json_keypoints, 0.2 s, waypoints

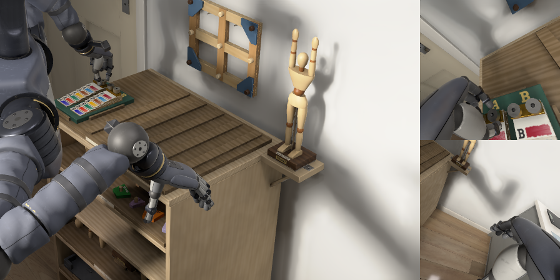R 341 -360 257, 0 0 -100, 94 34 0, 96, tips 15 -12 123, 21 106 124, 4 106 125, -13 107 122, -28 104 102. L 289 581 76, 1 -1 -100, -69 -73 0, 14, tips 15 -26 124, 16 -67 126, 7 -43 66, -10 -40 59, -22 -40 54. Base. Camera 126 -1454 1109, 21 82 -53, 97 -23 4
{"right": {"points": [340.9, -359.7, 376.5, 286.7, -379.7, 256.4, 395.7, -340.1, 256.6], "thumb": [15.0, -12.0, 123.1], "index": [21.1, 105.6, 124.2], "middle": [3.9, 106.3, 125.3], "ring": [-12.5, 106.7, 121.6], "little": [-28.2, 104.4, 102.2]}, "left": {"points": [287.8, 582.0, 196.0, 277.0, 568.8, 76.0, 300.1, 593.4, 75.9], "thumb": [15.5, -26.3, 124.4], "index": [15.7, -66.7, 125.6], "middle": [6.5, -43.4, 66.5], "ring": [-9.8, -40.4, 59.4], "little": [-21.6, -40.4, 53.7]}, "base": [0.0, 0.0, 0.000]}

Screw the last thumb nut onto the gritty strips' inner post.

{"right": {"points": [340.5, -359.6, 376.4, 286.0, -380.0, 256.5, 395.1, -340.5, 256.3]}, "left": {"points": [286.3, 582.4, 194.7, 276.0, 568.3, 74.7, 296.6, 595.9, 74.6], "thumb": [14.9, -26.1, 124.4], "index": [15.7, -67.1, 125.6], "middle": [6.5, -42.7, 72.9], "ring": [-9.8, -39.9, 62.8], "little": [-21.4, -39.0, 59.0]}, "base": [0.8, -0.1, 0.000]}
